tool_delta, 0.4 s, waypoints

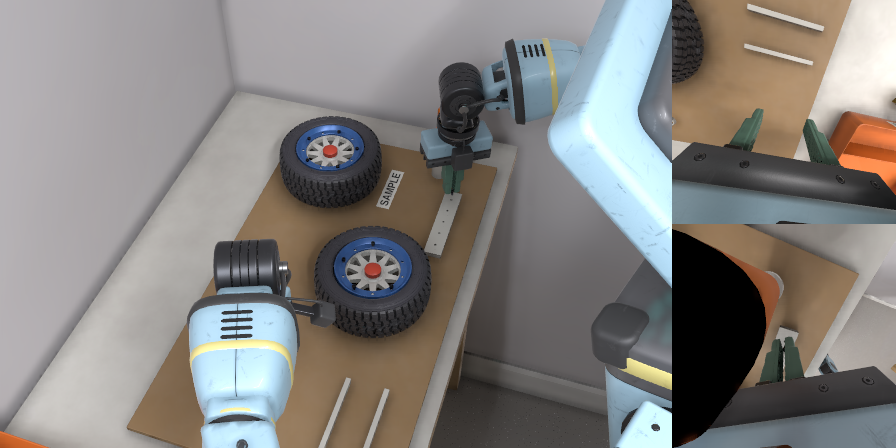R 165 1027 1029, -1 100 0, 98 1 22, 5. L -129 930 593, 0 100 -1, -33 -1 -94, 57. Base. Camera 1078, -3 74 68, 100 4 0

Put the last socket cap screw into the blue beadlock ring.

R480482433500499480495 L500500500 B500500500
